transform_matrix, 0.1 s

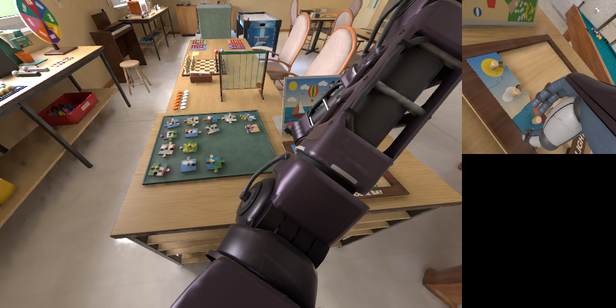R 23 -530 62, 0 0 -100, -64 -77 0, 31, tips 12 18 104, 20 61 106, 5 61 105, -8 34 55, -18 33 49. Base. Head -60 48. Camera 88 -71 510, 34 -58 -74, -87 -50 0
matrix: 0.771 -0.637 0.002 0.023 -0.637 -0.771 0.002 -0.530 0.001 -0.003 -1.000 0.062; gripper: 0.031; thumb: 0.012 0.018 0.104; index: 0.020 0.061 0.106; middle: 0.005 0.061 0.105; ring: -0.008 0.034 0.055; little: -0.018 0.033 0.049
base: 0.000 0.000 0.000
head: -1.047 0.836

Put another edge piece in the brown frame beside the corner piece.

matrix: 0.898 -0.439 0.008 0.080 -0.439 -0.898 -0.004 -0.526 0.009 0.000 -1.000 0.067; thumb: 0.012 0.018 0.105; index: 0.021 0.061 0.106; ring: -0.009 0.034 0.056
